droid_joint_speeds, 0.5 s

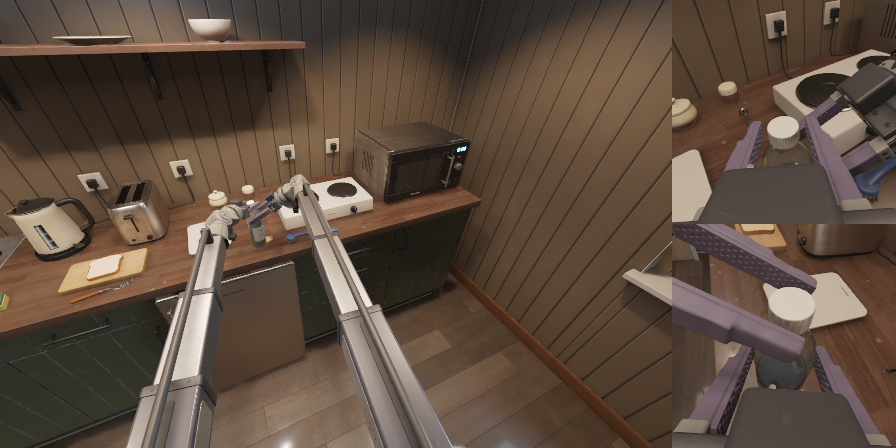R joints 6 231 237 55 -80 -83, 977 -73 1062, 26 78 -57, 95 -32 0, 58. L joints -10 166 174 45 -26 -49, 977 -71 1124, 83 -47 -31, -49 -87 0, 42. Torso joints 710. Camera 42 -35 1675, 74 -31 -60, -39 -92 0

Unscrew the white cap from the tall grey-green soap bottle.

[0.00, 0.000, 0.000, 0.00, 0.00, 0.00, 0.33, 0.25, 0.103, 0.102, 0.70, -1.38, -0.99, 0.47, 0.000]
